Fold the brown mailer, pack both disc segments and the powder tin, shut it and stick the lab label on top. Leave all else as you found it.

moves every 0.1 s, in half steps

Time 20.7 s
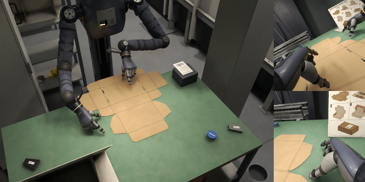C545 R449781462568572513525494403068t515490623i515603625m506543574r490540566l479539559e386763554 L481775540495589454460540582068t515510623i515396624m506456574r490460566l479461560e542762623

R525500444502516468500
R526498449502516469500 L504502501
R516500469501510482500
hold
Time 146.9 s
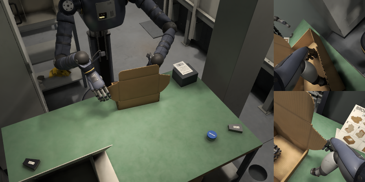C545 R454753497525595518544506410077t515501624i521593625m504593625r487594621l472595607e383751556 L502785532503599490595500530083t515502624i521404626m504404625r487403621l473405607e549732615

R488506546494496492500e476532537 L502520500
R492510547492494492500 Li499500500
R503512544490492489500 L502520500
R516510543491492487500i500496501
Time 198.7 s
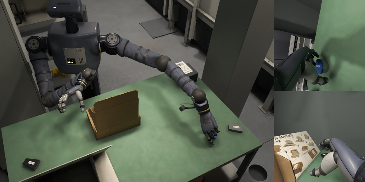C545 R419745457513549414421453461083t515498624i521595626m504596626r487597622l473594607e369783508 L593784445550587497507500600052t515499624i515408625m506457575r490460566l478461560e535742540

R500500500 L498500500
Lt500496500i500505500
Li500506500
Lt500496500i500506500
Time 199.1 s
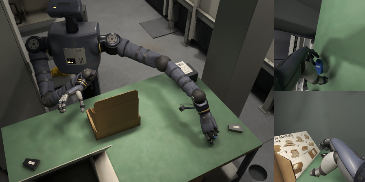C545 R419745457513549414421453461083t515498624i521595626m504596626r487597622l473594607e369783508 L593784445550587497507500600047t515496624i515412625m506457575r490460566l478461560e535742540

Lt500496500i500506500
Lt500496500i500506500
Lt500496500i500505500
Lt500496500i500505500
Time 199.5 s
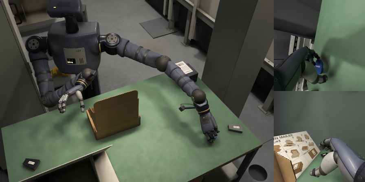C545 R419745457513549414421453461083t515498624i521595626m504596626r487597622l473594607e369783508 L593784445550587497507500600039t515492624i515419625m506457575r490460566l478461560e535742540

Lt500496500i500505500
Lt500496500i500505500
Lt500496500i500505500
Lt500496500i500505500
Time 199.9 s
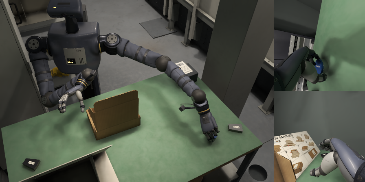C545 R419745457513549414421453461083t515498624i521595626m504596626r487597622l473594607e369783508 L593784445550587497507500600032t515487624i515424625m506457575r490460566l478461560e535742540

Lt500496500i499500500
Lt500496500i500499500
Li500505499
Lt501486498i502515497m500500497r500499498l501500498
Lt502477495i503524494r500500497l501500497
Lt502474494i503525493m500500497r500500497
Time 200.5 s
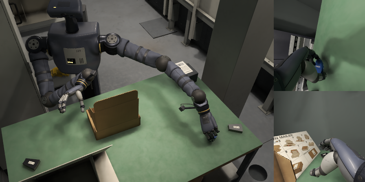C545 R419745457513549414421453461083t515498624i521595626m504596626r487597622l473594607e369783508 L593784445550587497507500600027t515483624i515427625m506457572r490459564l479461558e535742540

Lt502473494i503526493m500500497r500500497l501500497
Lm500500497r500500497
L500492500m500500497r500500497l501500498
L500482500m500500497r500500497l500500498
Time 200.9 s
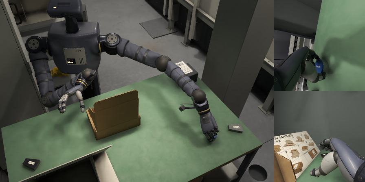C545 R419746457513549414421453461083t515498624i521595626m504596626r487597622l473594607e369783508 L593784445550587497507500600026t515483624i515427625m506457569r490460561l479461555e535742540

L500462500
L498444501m500500497r500499497l500500498
L498436501
L500442500m500500497l500499498
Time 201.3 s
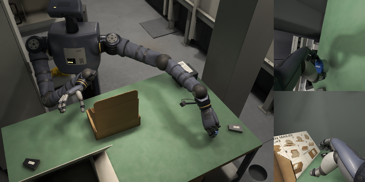C545 R419745457513549414421453461083t515498624i521595626m504596626r487597622l473594607e369783508 L593773445550587496507500600026t515483624i515427625m506457565r490459558l479461553e536739539

L500466500
L498488500m500499498r499499499
hold
Lm500498499l500499499
Lr500499499
hold
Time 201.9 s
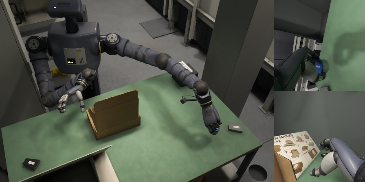C545 R419745457513549414421453461083t515498624i521595626m504596626r487597622l473594607e369783508 L593769445550587497507500600027t515483624i515427625m506455563r490458557l478459551e535737539

hold
L498498501
hold
hold
hold
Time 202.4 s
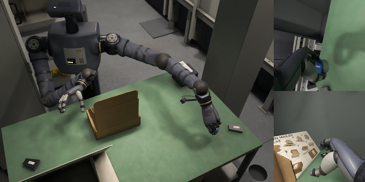C545 R419745457513549414421453461083t515498624i521595626m504596626r487597622l473594607e369783508 L593769445550587497507500600027t515483624i515427625m506454562r490458556l478459551e535737539

L469490525500508500500
L436482550500518500500
L423478567500522500500
L416480569500522500500
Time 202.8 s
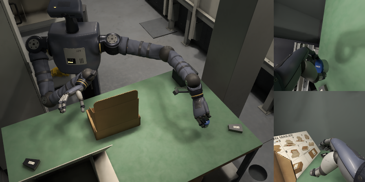C545 R419745457513549414421453461083t515498624i521595626m504596626r487597622l473594607e369783508 L580766455550586490520500598027t515483624i515427625m506454562r490458556l478459551e541736555

L415482567500524500500
L415482565501524502500
L417480565501524502500
L417480565501524502500e499472578
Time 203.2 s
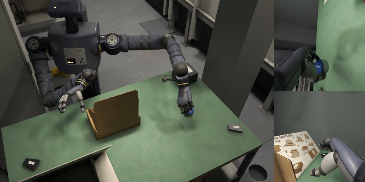C545 R419746456513549414421453461083t515498624i521595626m504596626r487597622l473594607e369783508 L564763468548586482535500594027t515483624i515427625m506454562r490458556l478459551e543729576

L417480565501524502500e493478575
L417480565500524502500e489482576
L417482565500524502500e485482573
L417482565502524500500e483482566
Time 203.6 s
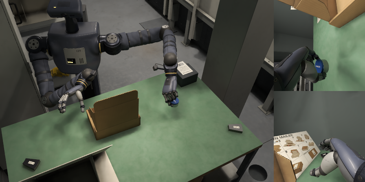C545 R419745457513549414421453461083t515498624i521595626m504596626r487597622l473594607e369783508 L543758483543586473553500585027t515483624i515427625m506454562r490458556l478459551e541725592

L419480566502524500500
L417480565501524502500
L417480565500524502500
L417480565500524500500
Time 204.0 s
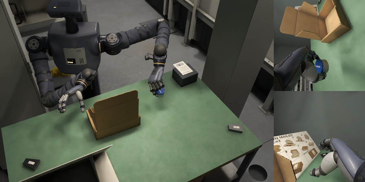C545 R419746457513549414421453461083t515498624i521595626m504596626r487597622l473594607e369783508 L527755496538586467565500576027t515483624i515427625m506454562r490458556l478459551e536722606

L414482554502524500500
L408486538502526500500
L408494505500528502500
L410502471501526502500e531512434
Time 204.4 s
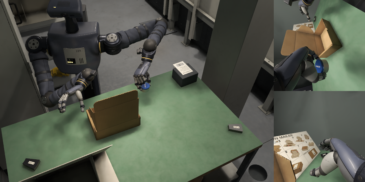C545 R419745457513549414421453461083t515498624i521595626m504596626r487597622l473594607e369783508 L507752503531586460579500562027t515483624i515427625m506454562r490458556l478459551e534722610

L413506447502526500500e543518397
L417508437500524500500
L419508436500524502500
L419508438500524502500
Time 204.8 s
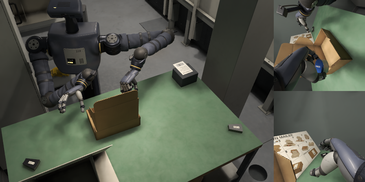C545 R419746457513549414421453461083t515498624i521595626m504596626r487597622l473594607e369783508 L489754490523587456589500546027t515483624i515427625m506454562r490458556l478459551e542727585

L419508436500522500500
L419508436498522500500
L419508436498524500500
L421508436500524500500e474526384
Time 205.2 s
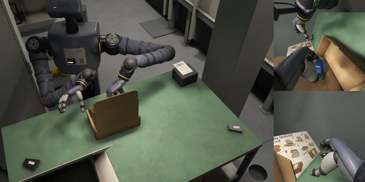C545 R419745457513549414421453461083t515498624i521595626m504596626r487597622l473594607e369783508 L468757474514587453596500527027t515483624i515427625m506454562r490458556l478459551e541735556

L421506436500522500500
L423506439498522500500
L446506459498516501500
hold
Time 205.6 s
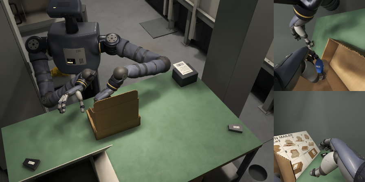C545 R419746456513549414421453461083t515498624i521595626m504596626r487597622l473594607e369783508 L454758463507587451599500514027t515483624i515427625m506454562r490458556l478459551e533739535

L500498502
hold
hold
hold
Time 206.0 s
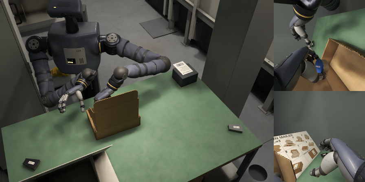C545 R419746457513549414421453461083t515498624i521595626m504596626r487597622l473594607e369783508 L454758463507587451599500514027t515483624i515427625m506454562r490458556l478459551e533740535

L505526489
L510552478
L509560480500498500500
L505556487
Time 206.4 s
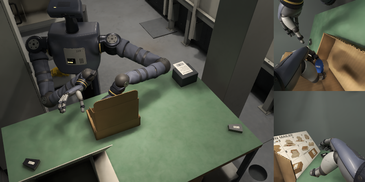C545 R419746457513549414421453461083t515498624i521595626m504596626r487597622l473594607e369783508 L456769459507587451599500515027t515483624i515427625m506454562r490458556l478459551e533743536

L501554494
L500552500
L500544502
L500534502
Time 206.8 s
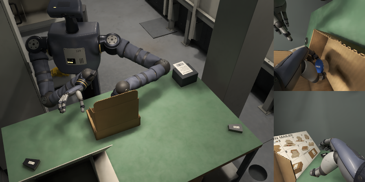C545 R419745457513549414421453461083t515498624i521595626m504596626r487597622l473594607e369783508 L456780459507587451599500515027t515483624i515427625m506454562r490458556l478459551e533747538

L500524500
L498518501
L498510501
hold
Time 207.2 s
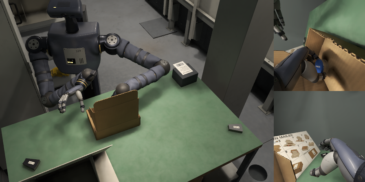C545 R419745457513549414421453461083t515498624i521595626m504596626r487597622l473594607e369783508 L456783459507587450599500515027t515483624i515427625m506454562r490458556l478459551e533748538

hold
Lt500486498i501513498
L500500500t501500500i500501500
Lt500502500i500499500
Lt500503500i500498500
Lt500503500i500497500
Lt500507500i500491500m500501503r500501502l500501501
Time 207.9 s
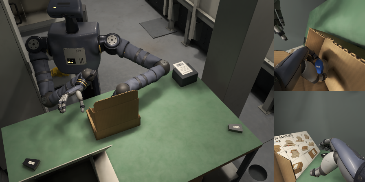C545 R419746457513549414421453461083t515498624i521595626m504596626r487597622l473594607e369783508 L456783459507587450599500515033t515487625i515424625m506454562r490458556l478459551e533748538

Li500490500m500502507r500503503l501502505
Lt500504500m500502507r500501506l500501504
Lm500501507r500501504
Lm500500505r500500503l500500502
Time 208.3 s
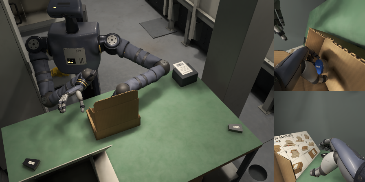C545 R419745457513549414421453461083t515498624i521595626m504596626r487597622l473594607e369783508 L456783459507587451599500515042t515492625i515415625m506457571r490460561l478460555e533748538

L500488500r500500502
L500464500m500500502r500500502
L500460500m500500501r500500502l501500502
L498478501r500500502
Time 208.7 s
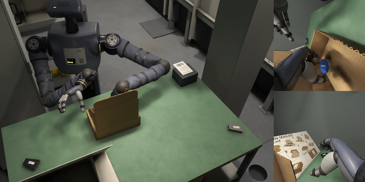C545 R419745457513549414421453461083t515498624i521595626m504596626r487597622l473594607e369783508 L456777459507587450599500515042t515492625i515415625m506457574r490460564l479461557e533747538

Lr500500502
Lr500500502l500500502
hold
hold
L495464511t500501500e502482499
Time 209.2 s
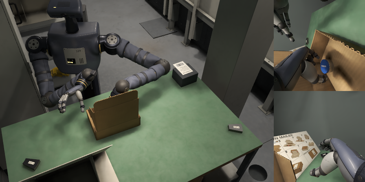C545 R419745457513549414421453461083t515498624i521595626m504596626r487597622l473594607e369783508 L456776459507587451599500515042t515492625i515415625m506457574r490460566l479461560e533747537

L492428523t500495500i501506500r500500499l500500499e501468494
L500412531500496498500t500499500i500501500r500499500l501500500e504464499
L510408534499492498500t501492500i501509500m500500499r500500499l500500499
L527410532499488498500t500501500i500497500m500500501r500500501l500500501
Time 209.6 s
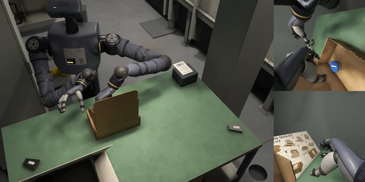C545 R419745457513549414421453461083t515498624i521595626m504596626r487597622l473594607e369783508 L457756466510586450598499519035t515488625i515420626m506457574r490460566l479461559e535739538

L542414529499486498500
L548416529497484497500m500500501
L551418527497482495500
L551418526497482495500
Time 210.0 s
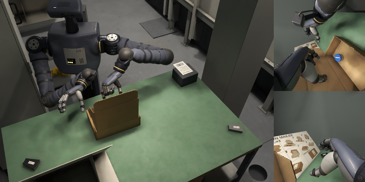C545 R419745457513549414421453461083t515498624i521595626m504596626r487597622l473594607e369783508 L468738472519584450595497531040t515491625i515415625m506457575r490460567l478461560e538733544

L552420524497482495500
L561426520497480495500
L571436514497480495500
L584458503497480495500
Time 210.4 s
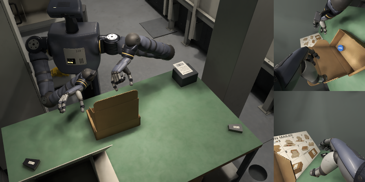C545 R419745457513549414421453461083t515498624i521595626m504596626r487597622l473594607e369783508 L483723476529582451589496545040t515491625i515415625m506457575r490460567l478461560e539728548

L593478493497480495500e513496545
L599492486497480497500
L599498484495482497500
L598500482495482495500
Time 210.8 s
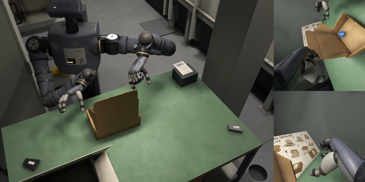C545 R419745457513549414421453461083t515498624i521595626m504596626r487597622l473594607e369783508 L503721473537580453583495556040t515491625i515415625m506457575r490460567l478461560e542728558

L598500482497482495500
L598500482497482495500
L598500482495482495500
L597500484495482495500
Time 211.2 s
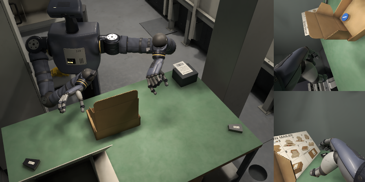C545 R419745457513549414421453461083t515498624i521595626m504596626r487597622l473594607e369783508 L528721469546578457573494568040t515491625i515415625m506457575r490460567l478461560e543729562

L599500484495480495500
L598500482495480495500
L598500482497482495500
L596500481497482495500
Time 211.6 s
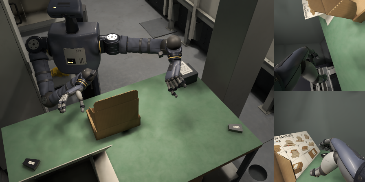C545 R419745457513549414421453461083t515498624i521595626m504596626r487597622l473594607e369783508 L551721465554575463562494578040t515491625i515415625m506457575r490460567l478461560e543729563

L596500481495482495500
L598504482495482495500
L595514483495482495500e497496489
L588534486495480495500
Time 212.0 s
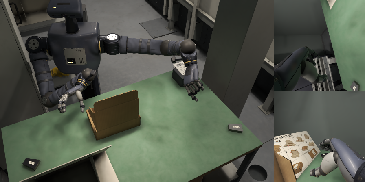C545 R419745457513549414421453461083t515498624i521595626m504596626r487597622l473594607e369783508 L572723461562572469550495586040t515491625i515415625m506457575r490460567l478461560e542729559

L581550490495480495500
L570568493495480495500
L563578496495482495500
L559580496495482497500
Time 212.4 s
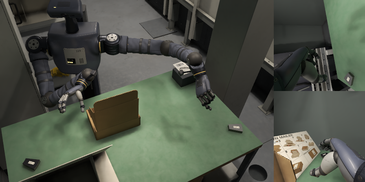C545 R419745457513549414421453461083t515498624i521595626m504596626r487597622l473594607e369783508 L588739460568569476537496593040t515491625i515415625m506457575r490460567l478461560e542731562

L558582498497482497500
L559582496497482495500
L559582496495482495500
L559582496495482495500
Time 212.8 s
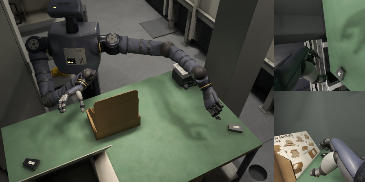C545 R419745457513549414421453461083t515498624i521595626m504596626r487597622l473594607e369783508 L602757460573567484523498597040t515491625i515415625m506457575r490460567l478461560e543734562

L559580496495482497500
L559580495497482497500
L555576495497484495500
L532546496497490495500
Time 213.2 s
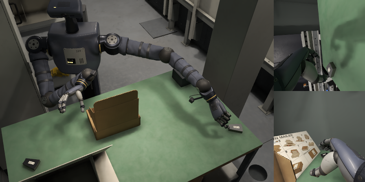C545 R419746457513549414421453461083t515498624i521595626m504596626r487597622l473594607e369783508 L615774460576564492511499599040t515491625i515415625m506457575r490460567l478461560e541739555

L509514498
hold
L498498501500500500500
L500502500
